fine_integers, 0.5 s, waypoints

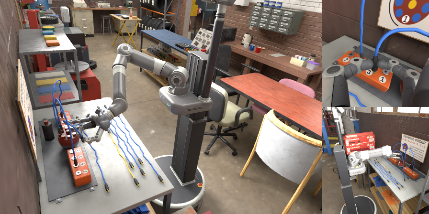R 719 213 164, 84 42 -33, 48 -87 11, 7, tips 0 -17 157, 30 126 156, 0 14 159, -30 125 156. Base. Camera 765 1181 904, -39 -77 -50, -91 41 7
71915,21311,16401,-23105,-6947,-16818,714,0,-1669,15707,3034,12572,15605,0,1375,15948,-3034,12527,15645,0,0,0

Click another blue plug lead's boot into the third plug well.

77537,23640,12345,-21356,-6792,-16584,0,0,-296,14913,3034,12782,15391,0,-975,14440,-3034,12699,15471,0,-2,1
